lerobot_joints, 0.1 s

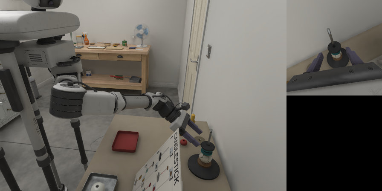R joints 64 103 -105 118 35 -62 -87, 841 -112 152, 79 -24 -57, -28 -96 1, 74. Torso joints 662. Base. Camera 692 -688 617, -12 89 -44, 99 14 0
{"j1.pos": 64.3, "j2.pos": 102.5, "j3.pos": -104.6, "j4.pos": 117.9, "j5.pos": 34.9, "j6.pos": -61.6, "j7.pos": -86.8, "grip.pos": 67, "t1.pos": 662.0, "forward.pos": 0.0, "left.pos": 0.0, "turn_left.pos": 0.0}

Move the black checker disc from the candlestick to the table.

{"j1.pos": 62.1, "j2.pos": 100.9, "j3.pos": -105.9, "j4.pos": 112.5, "j5.pos": 34.3, "j6.pos": -59.1, "j7.pos": -88.3, "grip.pos": 67, "t1.pos": 662.0, "forward.pos": -0.1, "left.pos": 0.0, "turn_left.pos": 0.0}
